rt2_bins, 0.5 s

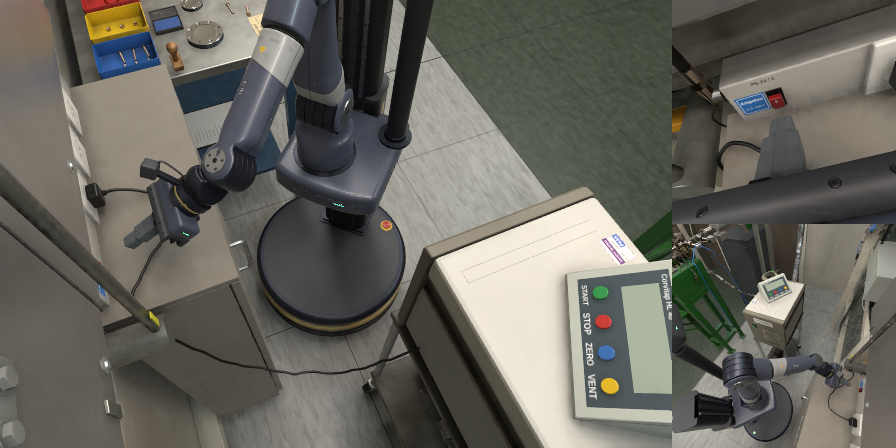R 549 -153 1164, 61 -61 -50, -70 -71 1, 0. Camera 780 308 1889, -47 -18 -86, -38 93 2

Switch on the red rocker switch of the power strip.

0 140 122 114 128 128 128 255
